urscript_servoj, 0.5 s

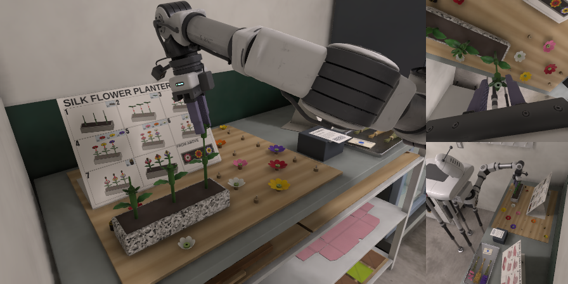R joints -93 110 78 87 63 111 143, 568 354 229, -16 -13 -98, 60 -80 0, 33. Torso joints 615. Base. Camera 73 671 443, 75 -52 -40, -58 -81 -4
servoj([-1.6266, 1.9127, 1.3683, 1.5257, 1.1012, 1.9437, 2.4905])
rq_move(177)
set_torso([0.615])
set_base([0.000, 0.000, 0.0000])

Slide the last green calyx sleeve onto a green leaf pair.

servoj([-1.6399, 1.8627, 1.4001, 1.5794, 1.1424, 1.8967, 2.4765])
rq_move(183)
set_base([0.000, 0.000, 0.0001])
